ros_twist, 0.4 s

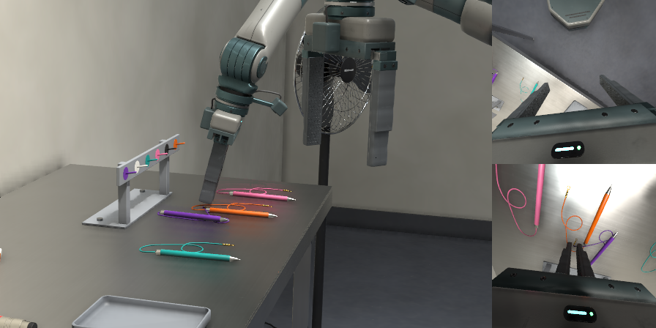R 542 -567 26, 19 -14 -97, 58 81 0, 13. L 594 -97 216, 0 0 -100, 0 100 0, 128. Camera 1235 735 434, -50 -84 -23, -86 51 2

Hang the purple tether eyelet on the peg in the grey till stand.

right_twist: {linear: {x: 0.004, y: -0.003, z: -0.015}, angular: {x: 0.02, y: -0.01, z: -0.18}}
right_gripper: {position: 0.007}
left_twist: {linear: {x: 0.000, y: 0.000, z: 0.000}, angular: {x: 0.00, y: 0.00, z: 0.00}}
left_gripper: {position: 0.128}
